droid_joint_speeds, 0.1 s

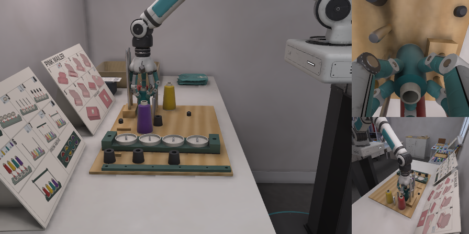R joints 18 57 74 0 48 33, 676 -204 102, 0 0 -100, 63 -78 0, 41, tips 0 -29 147, 28 -9 147, 17 23 147, -17 23 147, -28 -9 147. Torso joints 729. Base. Camera 562 1058 471, -1 -94 -35, -100 1 1

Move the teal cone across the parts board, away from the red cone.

[0.00, -0.02, 0.00, 0.00, 0.02, 0.00, 0.85, 0.000, 0.045, -0.018, -0.057, 0.015, -0.028, -0.035, -0.047, -0.024, 0.032, -0.047, -0.028, 0.058, 0.016, -0.028, 0.000, 0.000, 0.000, 0.00]
